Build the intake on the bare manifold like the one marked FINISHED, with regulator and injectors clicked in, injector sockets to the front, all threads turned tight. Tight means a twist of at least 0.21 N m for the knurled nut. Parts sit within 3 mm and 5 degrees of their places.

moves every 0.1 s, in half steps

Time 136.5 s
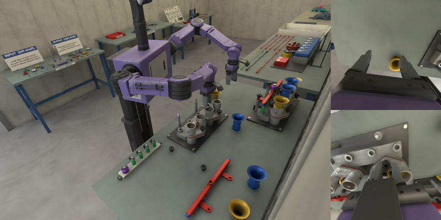C536 R551668484499600499560501580033e509596414 L602664542500600500434500425078e550582603

R500500500502358501500
R500500500502360501500e497550496
R500500500500360500500
R498504499500366500500e495548497
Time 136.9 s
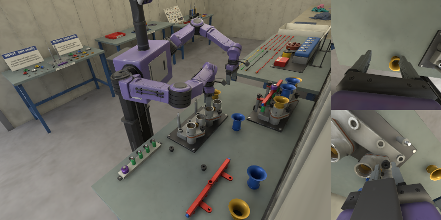C536 R551667484499600499480501598033e509604413 L602664542500600500434500425078e550582603

R498518499500398500500
R498532499500436500500
R500528500500472500500
R500516500500490500467
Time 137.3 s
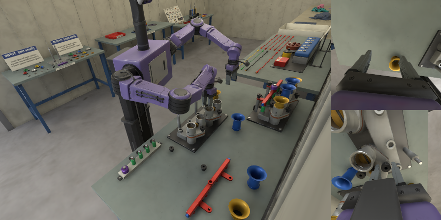C536 R551671484500600499436501577033e508610413 L602664542500600500434500425078e550582603

hold
R501502498500510500500
R500502500500552500500e502492501
R500502500500598500500
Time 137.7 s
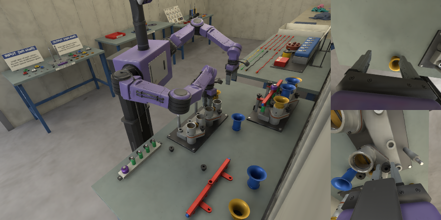C536 R551672484500600499438501578027e508610413 L602664542500600500434500425078e550582603

R500502500500632500500e504466500
R500502500498646499500e505462503
R500502500498648499500
R500502500499648497500e506456506
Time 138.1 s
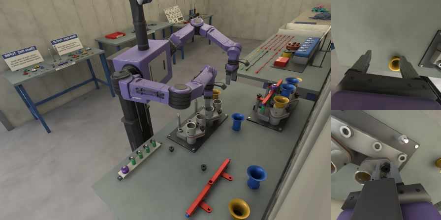C536 R551672484499600499520501598027e509604413 L602664542500600500434500425078e550582603

R500502500499646497500e506454510
R500502500498646499500e505456512
R500502500498646499500e504454514
R500502500498648499500e502454513
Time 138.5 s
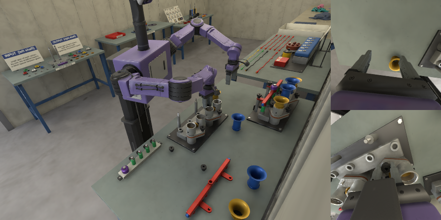C536 R551672484499600499589501546027e510596415 L602664542500600500434500425078e550582603

R500502500498648499500
R500502500498648499500e501450519
R500502500498646499500
R500502500498646499500e499452522
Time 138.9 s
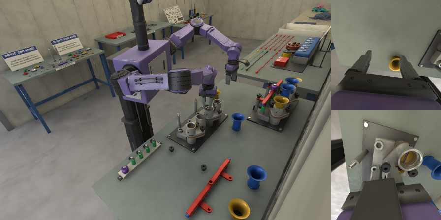C536 R551672484499600499592501460027e510587418 L602664542500600500434500425078e550582603

R500500500498646499500e499452527
R500500500498646499500
R500500500496646498500e495448534
R500500500496648498500
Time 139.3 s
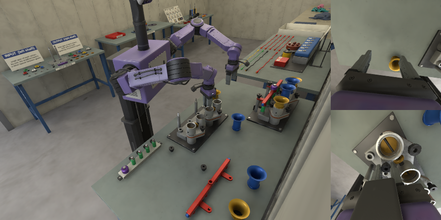C536 R551672484499600500528500404027e510578423 L602664542500600500434500425078e550582603

R500500500496648498500e493450542
R500500500496648498500
R500500500496646498500e490450552
R500500500498646499500
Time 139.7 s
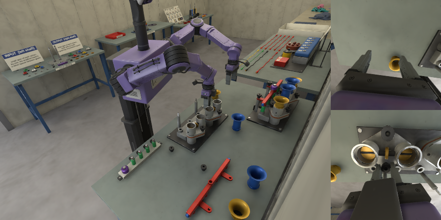C536 R551672484499600500443499418027e508569430 L602664542500600500434500425078e550582603

R500500500498646499500e487456557
R500500500498638499500
R500500500498598499500
R500500500498550499500
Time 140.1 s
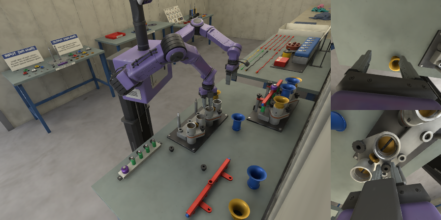C536 R551672484499600499401499485027e506562440 L602664542500600500434500425078e550582603

hold
hold
hold
R500500500500500500510
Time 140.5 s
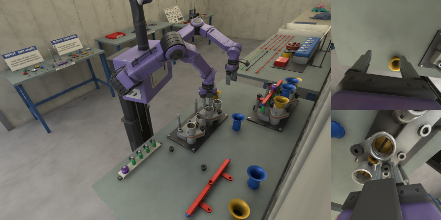C536 R551672484499600499400499491027e506562441 L602664542500600500434500425078e550582603

R500500500500500500506
hold
hold
R500490500500496500500
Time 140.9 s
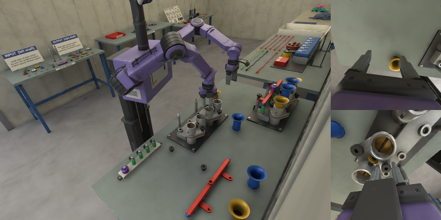C536 R551672484499600499400499492033e506562441 L602664542500600500434500425078e550582603

R500474500500488500500e494492485
R500466500500460500500e496496470
R498476499500418500500e503514456
R498490499500380500500e511532447
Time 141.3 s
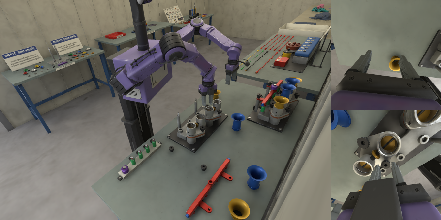C536 R551667484500600499408499462033e505561437 L602664543500600500434500425078e550582603

R500500500501362503500e514546444
R501500498501358503500
R501500498501358503500e513552450
R500500500500358500500
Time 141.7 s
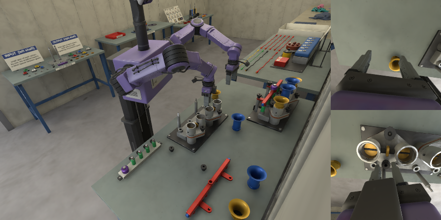C536 R551667484499600499468499405033e507569428 L602664542500600500434500425078e550582603

R499500502502356501500e510556456
R500500500502356501500
R501500498501356503500e507558463
R501502498500358500500
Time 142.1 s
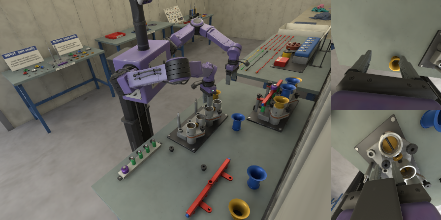C536 R551667484499600499552500415033e509579421 L602664542500600500434500425078e550582603

R500502500500358500500e504554472
R500500500500358500500
R497500501499356502500e503554481
R498500499499356502500
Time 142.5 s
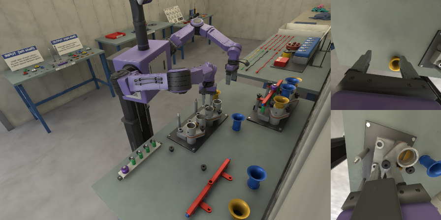C536 R551667484499600499599500484033e510587416 L602664542500600500434500425078e550582603

R500500500502356501500e499554481
R500500500502358501500e499552486
R500500500502358501500
R498500499500358500500e499546493
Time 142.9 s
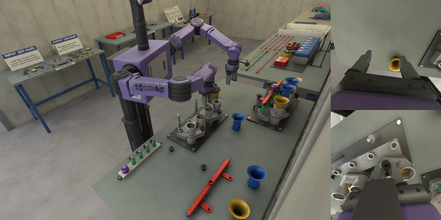C536 R551667484499600499576501565033e509597414 L602664542500600500434500425078e550582603

R500500500500356500500e497550494
R500500500500356500500
R500500500499356502500e496546498
R500502500501356503500
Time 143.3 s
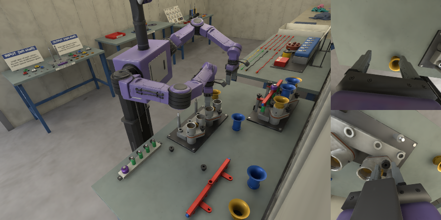C536 R551667484500600499511501599033e509604413 L602664542500600500434500425078e550581603

R500502500501356503500e494548499
R500510500502378501500
R498528499500418500500
R498534499500458500500e493536501
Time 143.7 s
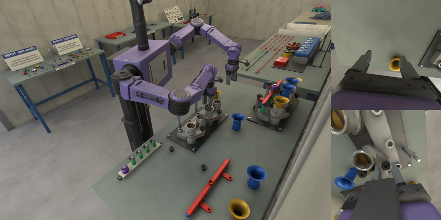C536 R551670484499600499438500578033e508612413 L602664542500600500434500425078e550582603

R500524500500484500500
R500510500500496500467
hold
R501502498500528500500
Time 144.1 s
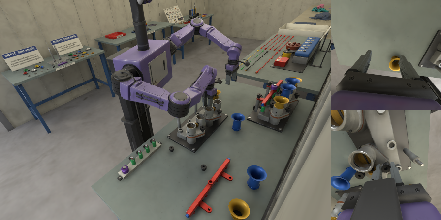C536 R551672484500600499435501576027e507615413 L602664542500600500434500425078e550582603

R500502500500574500500e502482496
R500502500501618498500
R500502500499642497500e505464498
R500502500499648497500
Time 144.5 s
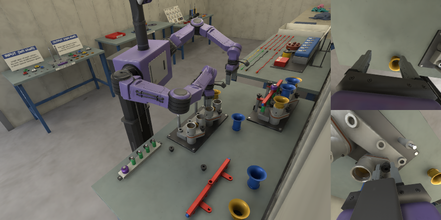C536 R551672484500600499497501600027e508610413 L602664542500600500434500425078e550582603

R500502500498648499500e507460504
R500502500498648499500e505460503
R500502500498646499500
R500502500498646499500e506458506
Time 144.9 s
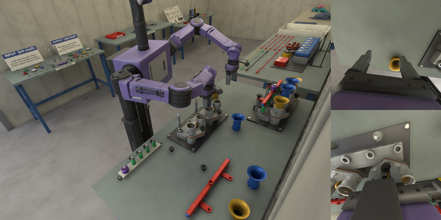C536 R551672484500600499576501565027e509603413 L602664542500600500434500425078e550582603

R500502500498648499500
R500502500498648499500e502456508
R500502500498648499500
R500500500498648499500e503458515
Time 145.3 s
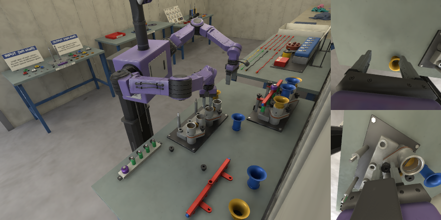C536 R551672484500600499598500482027e510595415 L602664542500600500434500425078e550582603

R500500500498648499500
R500500500499648497500e501456519
R500500500499646497500
R500500500499646497500e498450524
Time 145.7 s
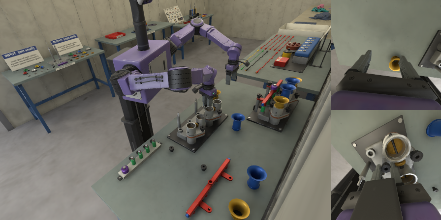C536 R551672484499600499548500412026e510587418 L602664542500600500434500425078e550582603

R500500500498646499500
R500500500498648499500e496448532
R500500500498648499500e496448537
R500500500496648498500e495450538
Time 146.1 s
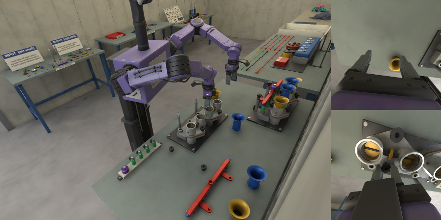C536 R551672484499600500462500407026e510578423 L602664542500600500434500425078e550582603

R500500500496648498500
R500500500496648498500e491448550
R499500502498648499500
R500500500498620499500e490462544
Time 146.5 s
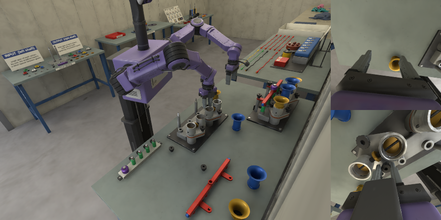C536 R551672484500600499404499471026e508569432 L602664542500600500434500425078e550582603

R500500500498572499500
hold
R500500500500506500500
hold
hold
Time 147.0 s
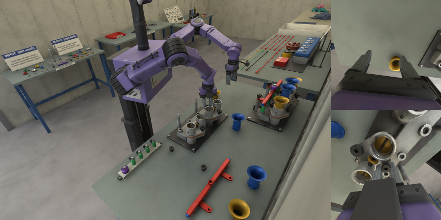C536 R551672484500600499400499492026e507566435 L602664542500600500434500425078e550582603

R500500500500500500510
R500500500500500500506
hold
hold
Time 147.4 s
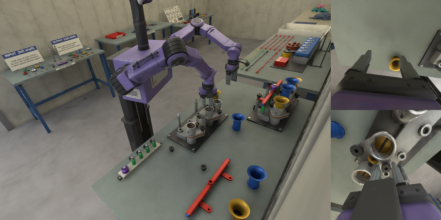C536 R551672484500600499400499492032e507566435 L602664542500600500434500425078e550582603

R499490502500496500500
R499474502500488500500
R500466500500462500500
R498476499502422501500e500516462
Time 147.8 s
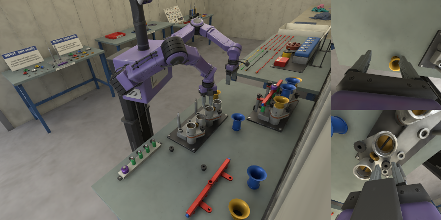C536 R551668484500600499402500479032e506564434 L602664543500600500434500425078e550582603

R499490497502388501500e509538450
R501500498501372503500e512550449
R501500498500368500500
R500500500500366500500e509548462
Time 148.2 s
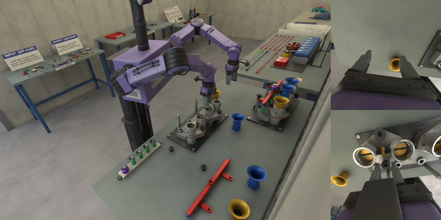C536 R551668484500600499443499418032e508571426 L602664542500600500434500425078e550582603

R499500502500366500500e508550464
R500500500499366502500
R500500500499366502500e506552472
R501500498501366503500
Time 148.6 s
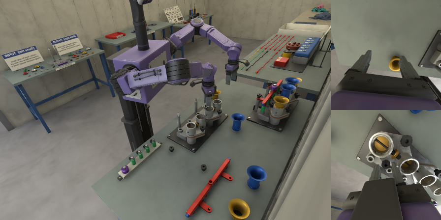C536 R551668484500600499521499402032e509580420 L602664542500600500434500425078e550582603

R500500500501366503500e504554475
R500500500502368501500
R499500502500366500500e502552480
R498500499500366500500
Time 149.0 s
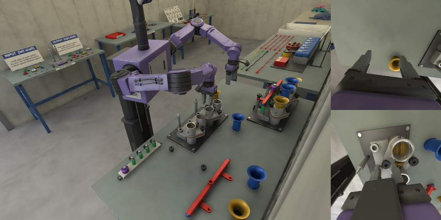C536 R551668484500600499585500448032e510588416 L602664542500600500434500425078e550582603

R500500500500366500500e500552487
R500500500501366503500
R500502500501368503500e499548490
R500502500500366500500
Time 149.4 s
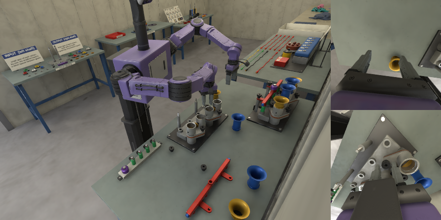C536 R551668484499600499597501525032e509596414 L602664542500600500434500425078e550582603

R500500500500366500500e496544491
R498498499500366500500
R498510499500386500500e496546495
R500528500500422500500e497542501
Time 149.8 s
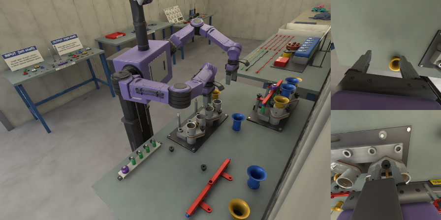C536 R551668484500600499553501585032e509604413 L602664542500600500434500425078e550582603

R500536500500458500500e498538504
R500526500
R498510499500496500467
hold
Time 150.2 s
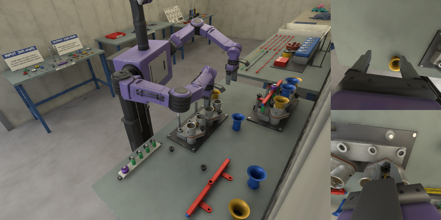C536 R551673484500600499543501590027e509608413 L602664542500600500434500425078e550582603

R500500500500526500500
R500500500500570500500e501482498
R500500500500610500500
R500500500500630500500e504464502
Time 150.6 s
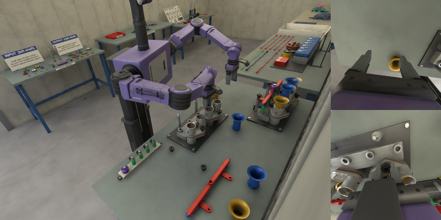C536 R551673484499600499577501564026e509606413 L602664542500600500434500425078e550582603

R500500500499634497500e504460505
R500500500499634497500
R500498500499634497500e504458509
R500498500499636497500e502460508
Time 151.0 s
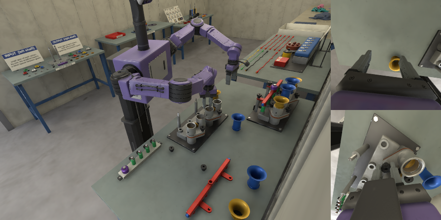C536 R551673484499600499599501489026e510598414 L602664542500600500434500425078e550582603

R500498500498628499500
R500498500498616499500e501464510
R500498500498602499500
R500498500499596497500e500466509
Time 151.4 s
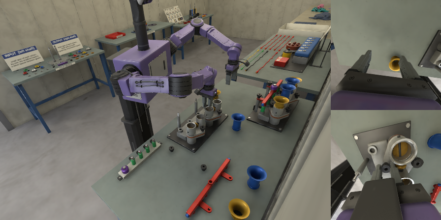C536 R551673484499600499569500428026e510592416 L602664542500600500434500425078e550582603

R500498500499594497500
R500498500498594499500e500466513
R500498500498594499500
R500498500498594499500e500470516
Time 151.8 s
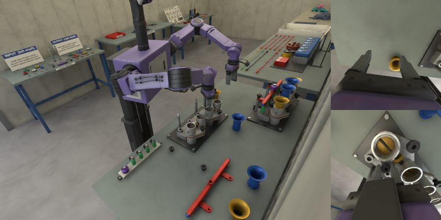C536 R551673484499600500520500402026e510587418 L602664542500600500434500425078e550582603

R500498500498594499500
R500498500498592499500e499470518
R500498500498594499500
R500498500498594499500e497468521
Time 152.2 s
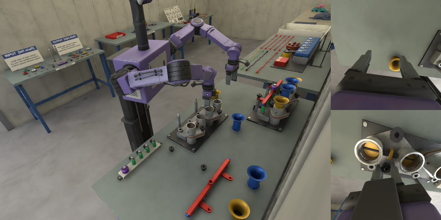C536 R551673484499600500472499404027e510581421 L602664542500600500434500425078e550582603

R500500500500488500500
hold
hold
hold
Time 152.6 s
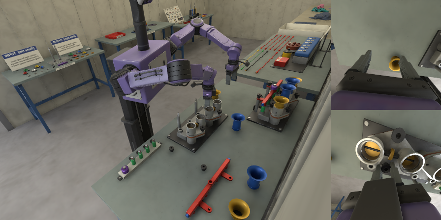C536 R551673484500600499477499403026e510581422 L602664542500600500434500425078e550582603

hold
R500500500502514501500
R500500500502528501500e500498500
R500500500500528500500
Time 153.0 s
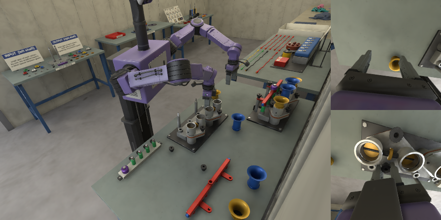C536 R551673484499600500471500404026e510581422 L602664542500600500434500425078e550582603

hold
hold
hold
hold
R499500502500512500500
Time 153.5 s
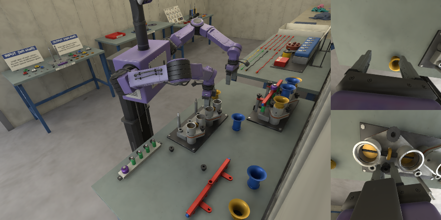C536 R551673484499600500464500407026e510580422 L602664542500600500434500425078e550582603

R499500502500526500500
R499500502500536500500
R500500500500538500500
R500500500500538500500e498488508
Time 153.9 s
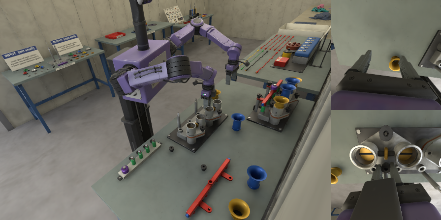C536 R551673484499600500446500416025e510578423 L602664542500600500434500425078e550582603

R500500500500538500500
R500500500500528500500
hold
hold
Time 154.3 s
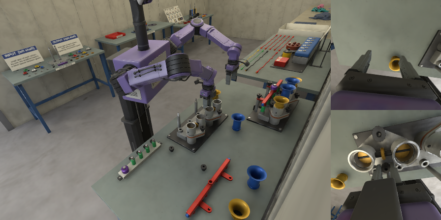C536 R551673484499600500435500424025e509577424 L602664542500600500434500425078e550582603

hold
hold
R500500500500502500510 L500486500
R500498500500502500508 L500472500
R500484500 L500462500
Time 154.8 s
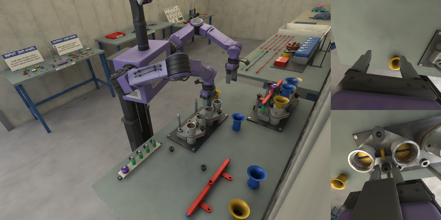C536 R551673484499600500434500424033e509577424 L602662542500600500434500425078e550581603

R500468500e494486494 L500462500
R498450499e489476492 L498474499
R498440495e484472487
R496436478500496500500e477466476
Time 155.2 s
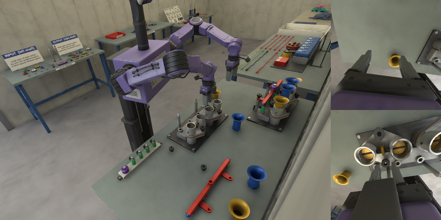C536 R551666484499600500434500425033e508573423 L602657542500600500434500425078e549580604

R493436455500492500500e467468455
R486446417500486500500e456474431
R480458387500482500500e441484407
R476474364500478500500e432496395
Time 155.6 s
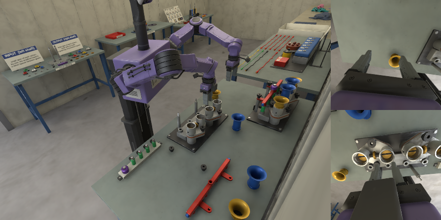C536 R548655470500600500441500419033e500568412 L602658543500600500434500425078e549580604

R473488356500476500500e425508395
R473500353497476501500e420518400
R473510353497476501500e416526407
R474516354497476501500e418532417
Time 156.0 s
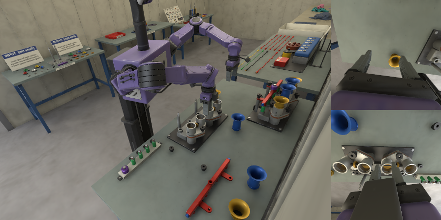C536 R544654448501600500451500413033e486570394 L602657542500600500434500425078e549580604

R474522354499476502500e416536425
R473530356499476502500e416544432
R475536361499478502500e421546444 L500500500
R480538387498482499500e438540459
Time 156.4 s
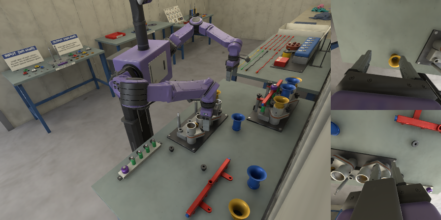C536 R539659420500600500466500406033e471577382 L602657542500600500434500425078e549580604

R484538416498488499500e458536473
R491526454497492501500e478520486
hold
R500504496
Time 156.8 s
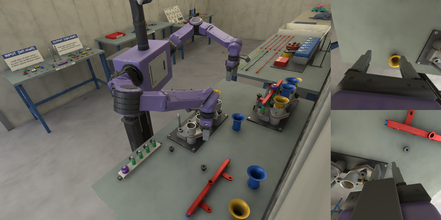C536 R538664412500600500470500405033e466582378 L602657542500600500434500425078e549580604

hold
hold
hold
B500500494
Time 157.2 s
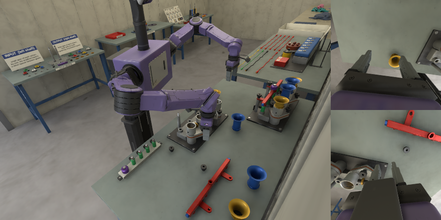C536 R538664412500600499470499405033e466582378 L602657542500600500434500425078e549580604

B500500483
B500500469
R497500496 L500498496 B500500458
B500500447
